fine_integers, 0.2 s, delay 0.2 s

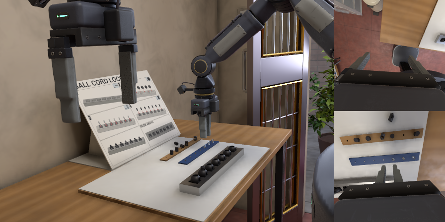R 524 -306 72, 0 0 -100, -8 -100 0, 19. L 418 341 297, 0 0 -100, 0 -100 0, 110. Camera 151 675 369, 45 -87 -20, -89 -45 -5
52394,-30596,7166,-31347,1255,17,1927,41766,34099,29736,-31413,1,25,11000

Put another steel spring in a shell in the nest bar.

53321,-32238,5810,-31383,1261,-29,1927,41759,34126,29732,-31411,1,15,11000
